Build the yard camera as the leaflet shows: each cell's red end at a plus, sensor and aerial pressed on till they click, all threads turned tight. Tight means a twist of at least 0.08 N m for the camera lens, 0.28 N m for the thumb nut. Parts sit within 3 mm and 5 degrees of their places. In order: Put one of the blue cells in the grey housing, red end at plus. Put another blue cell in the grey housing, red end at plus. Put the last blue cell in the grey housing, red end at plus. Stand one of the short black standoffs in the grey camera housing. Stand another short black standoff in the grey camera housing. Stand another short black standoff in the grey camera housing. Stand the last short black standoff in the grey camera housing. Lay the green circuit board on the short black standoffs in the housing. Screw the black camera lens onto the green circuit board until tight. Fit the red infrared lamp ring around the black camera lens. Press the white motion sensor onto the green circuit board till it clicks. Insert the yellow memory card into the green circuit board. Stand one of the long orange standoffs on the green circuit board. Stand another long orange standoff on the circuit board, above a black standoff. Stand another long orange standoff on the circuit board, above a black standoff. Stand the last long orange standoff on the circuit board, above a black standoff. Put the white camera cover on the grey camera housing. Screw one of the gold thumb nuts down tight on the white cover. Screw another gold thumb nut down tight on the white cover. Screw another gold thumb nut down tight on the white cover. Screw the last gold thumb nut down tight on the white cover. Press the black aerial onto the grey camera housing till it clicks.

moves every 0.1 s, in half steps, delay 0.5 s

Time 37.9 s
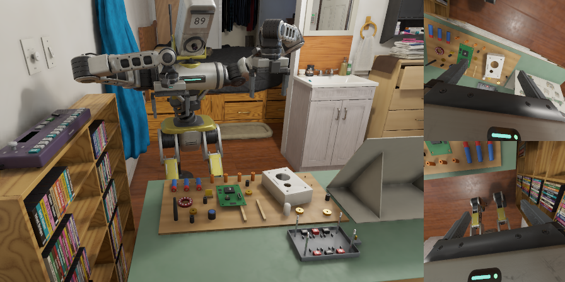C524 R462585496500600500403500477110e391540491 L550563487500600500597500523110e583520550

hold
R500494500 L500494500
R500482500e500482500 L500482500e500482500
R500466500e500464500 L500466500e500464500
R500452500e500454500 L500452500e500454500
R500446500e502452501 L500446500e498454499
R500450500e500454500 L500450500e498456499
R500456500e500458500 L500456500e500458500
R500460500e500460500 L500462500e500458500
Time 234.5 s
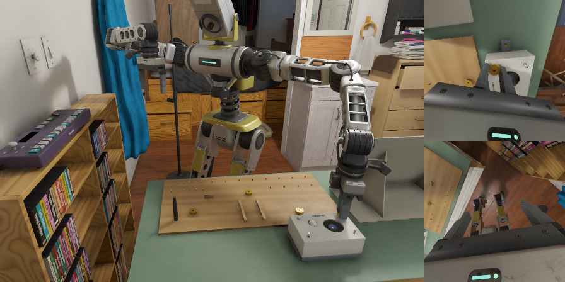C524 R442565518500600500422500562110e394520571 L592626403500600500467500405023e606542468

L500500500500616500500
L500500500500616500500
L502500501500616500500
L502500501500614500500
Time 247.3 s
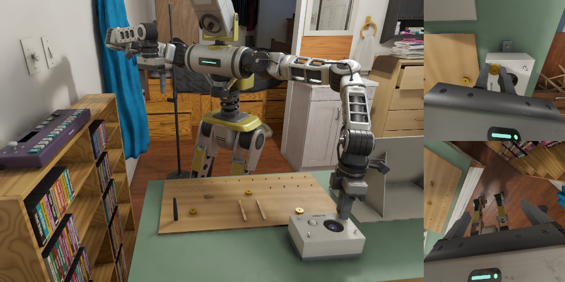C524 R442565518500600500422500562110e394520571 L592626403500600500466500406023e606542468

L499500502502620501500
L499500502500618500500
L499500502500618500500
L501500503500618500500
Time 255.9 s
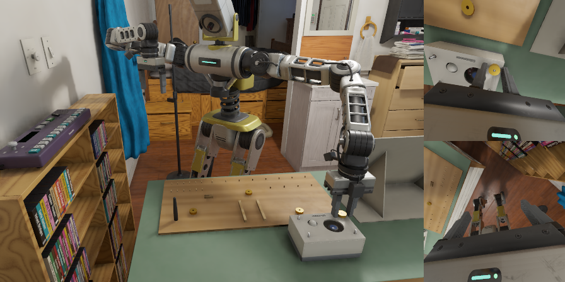C524 R442565518500600500422500562110e394520571 L592626403500600500600500507030e606542468

L500500500500400500500
L500500500500382500500
L500498500500380500500
L500498500500380500500
L500500500500380500500
L500500500500380500500
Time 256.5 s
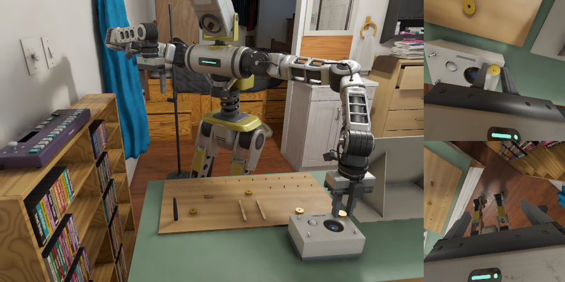C524 R442565518500600500422500562110e394520571 L592626403500600500595500532030e606542468

L500500500500380500500
L500500500500380500500
L500500500500380500500
L500500500500378500500
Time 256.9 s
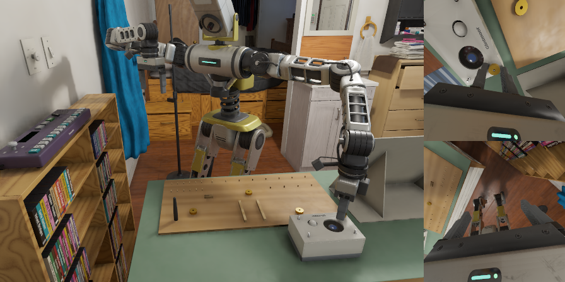C524 R442565518500600500422500562110e394520571 L592626403500600500536500593030e606542468

L500500500500378500500
L500500500500380500500
L500500500500380500500
L500500500500380500500
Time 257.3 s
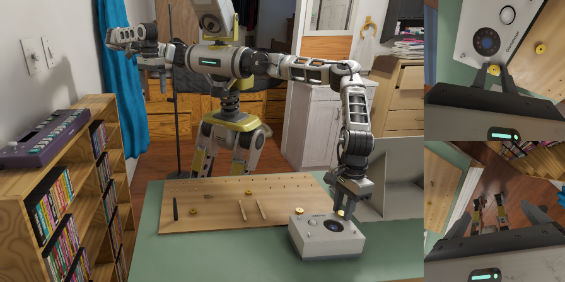C524 R442565518500600500422500562110e394520571 L592626403500600500450500587030e606542468

L500500500500380500500
L500500500500380500500
L500500500500380500500
L500500500501380498500
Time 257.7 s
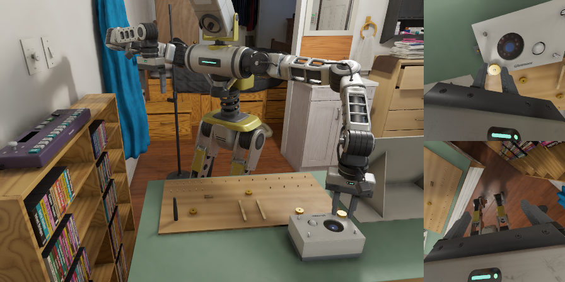C524 R442565518500600500422500562110e394520571 L592626403500600500403500526030e606542468

L500500500501384498500
L500500500500404500500
L500500500500430500500
L500500500500458500500
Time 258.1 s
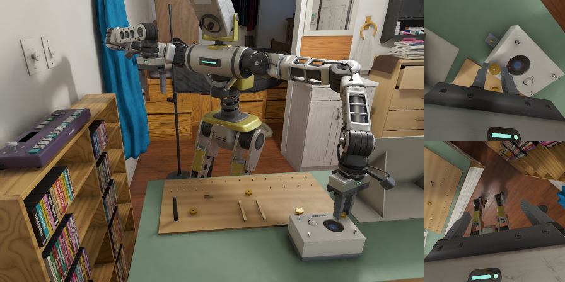C524 R442565518500600500422500562110e394520571 L592626403499600500426500433030e606542468

L498500499500480500492
L500500500
hold
hold
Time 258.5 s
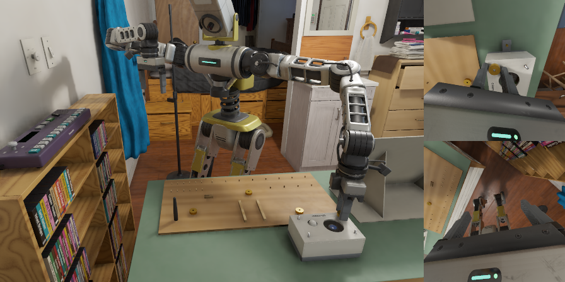C524 R442565518500600500422500562110e394520571 L592626403500600500494500400030e606542468

L500500500500508500500
L500500500500548500500
L500500500500592500500
L500500500500612500500
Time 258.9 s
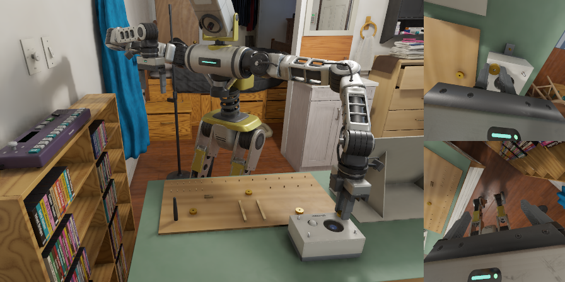C524 R442565518500600500422500562110e394520571 L592626403500600500508500400023e606542468

L500500500500616500500
L500500500500616500500
L500500500500616500500
L500500500500616500500
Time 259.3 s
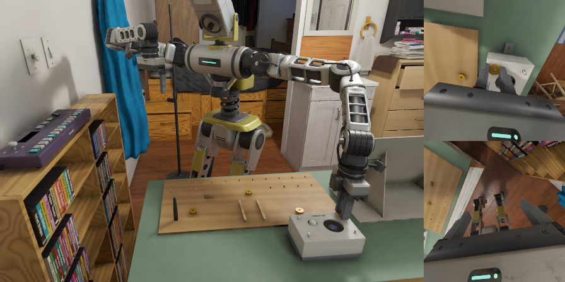C524 R442565518500600500422500562110e394520571 L592626403500600500484500401023e606542468

L500500500500616500500
L500500500500616500500
L500500500500616500490
L500500500500616500490
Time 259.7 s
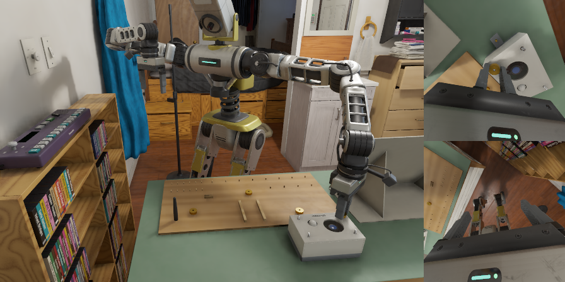C524 R442565518500600500422500562110e394520571 L592626403500600500415500447023e606542468

L500502500500616500490
L500504500500616500500
L500508500500614500500
L500510500500608500500
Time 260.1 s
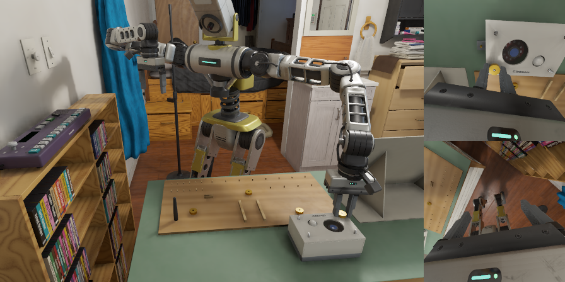C524 R442565518500600500422500562110e394520571 L592626403500600500402500519023e606542468

L500514500500598500500
L500514500500590500500
L500514500500584500500
L500514500500576500500
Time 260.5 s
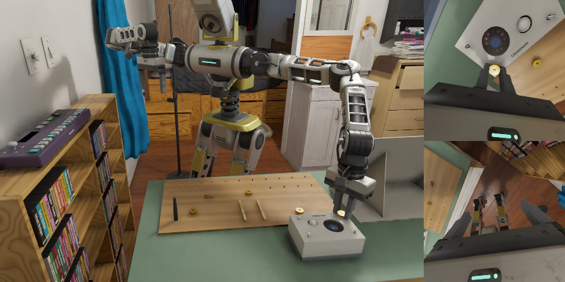C524 R442565518500600500422500562110e394520571 L592626403500600500460500592022e606542468

L500514500501570498500
L500514500501564498500
L500514500500554500500
L500514500502534501500
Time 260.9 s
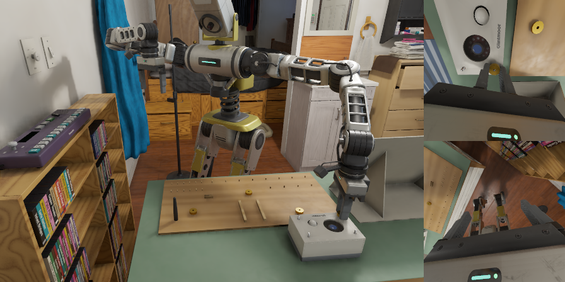C524 R442565519500600500422500562110e394520571 L592626403500600500529500596022e606543468

L499514502502516501500
L499514502
hold
hold
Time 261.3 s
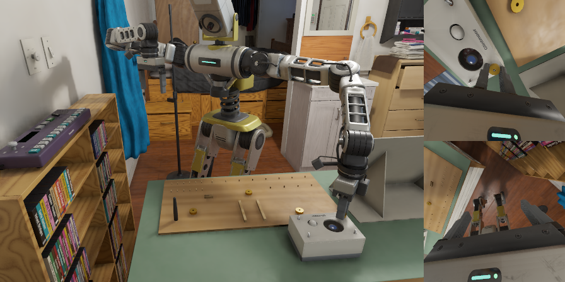C524 R442565519500600500422500562110e394520571 L592626403500600500569500572022e606543468

L499508502
L499502502500504500510
L499500502500504500507
hold
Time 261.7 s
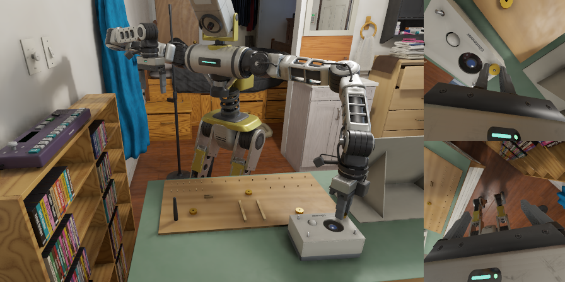C524 R442565518500600500422500562110e394520571 L592626403500600500575500566022e606543468

hold
hold
hold
hold
L500484500
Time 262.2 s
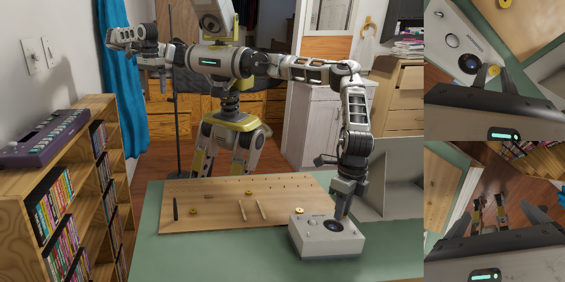C524 R442565518500600500422500562110e394520571 L592626403500600500577500564029e606542468

L492466502500494500500
L459460509500474500500
L420466517500450500503
L393486522500434500500
L381504526500426500500
L377514525502422501500
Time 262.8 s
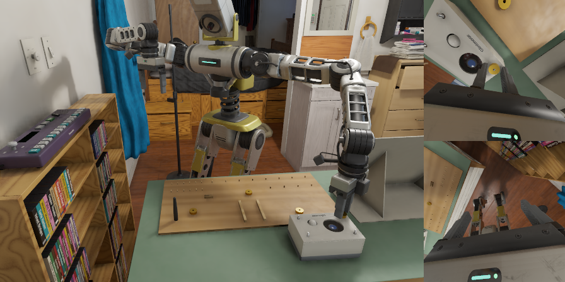C524 R442565518500600500422500562110e394520571 L591623403500600500576500565029e607540468

L377516525502422501500
L376516527500422500500
L376516527498422499503
L376516527500422500500
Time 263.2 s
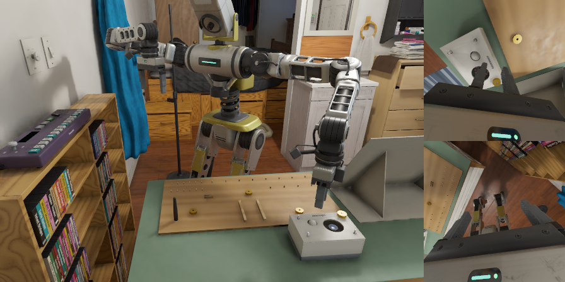C524 R442565518500600500422500562110e394520571 L570619408500600500540500591032e606543467

L376516527500422500500
L376516527500420500500
L376516527500420500500
L376516527499422502500
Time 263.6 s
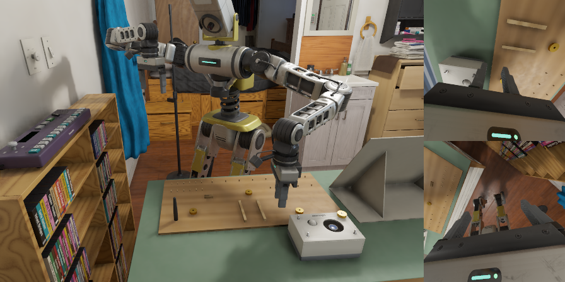C524 R442565518500600500422500562110e394520571 L544623413500600500484500599035e596562462

L376516527499424502503
L382520524500426500500
L395522523500434500500
L427524517500454500500
